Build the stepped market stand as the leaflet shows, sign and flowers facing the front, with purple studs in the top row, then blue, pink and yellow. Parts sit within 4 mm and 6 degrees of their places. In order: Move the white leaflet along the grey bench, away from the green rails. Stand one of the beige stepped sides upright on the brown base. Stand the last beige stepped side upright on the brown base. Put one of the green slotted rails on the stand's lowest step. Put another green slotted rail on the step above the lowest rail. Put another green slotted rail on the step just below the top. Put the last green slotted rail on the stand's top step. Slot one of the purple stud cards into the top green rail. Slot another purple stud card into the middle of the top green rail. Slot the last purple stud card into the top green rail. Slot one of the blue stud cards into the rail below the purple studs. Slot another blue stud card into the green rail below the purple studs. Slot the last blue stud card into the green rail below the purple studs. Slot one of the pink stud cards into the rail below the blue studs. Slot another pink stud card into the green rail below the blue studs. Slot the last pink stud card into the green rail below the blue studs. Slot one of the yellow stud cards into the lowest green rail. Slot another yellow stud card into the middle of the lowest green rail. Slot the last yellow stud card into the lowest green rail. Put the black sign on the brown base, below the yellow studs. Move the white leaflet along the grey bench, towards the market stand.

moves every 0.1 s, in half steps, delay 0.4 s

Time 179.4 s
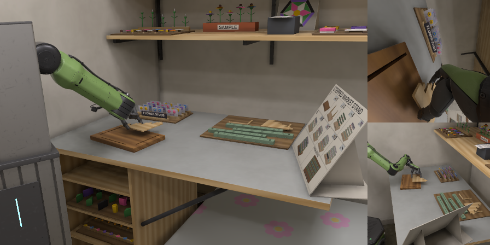C517 R439621649552575460561500579049t515504625i515590626m506545563r490543556e437582586

R500500500
hold
hold
Rt503529497i502471497
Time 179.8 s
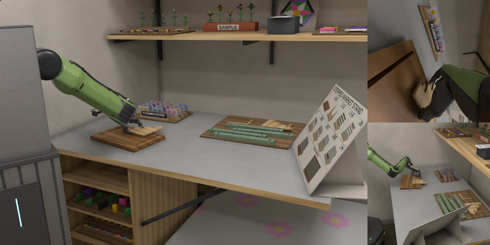C517 R439627649552575460561500579049t515504625i515590626m506545563r490543556e437588586

Rt501514500i501486500
Rt500499500i500501500
Rt500499500i500502500
Rt500497500i500503500
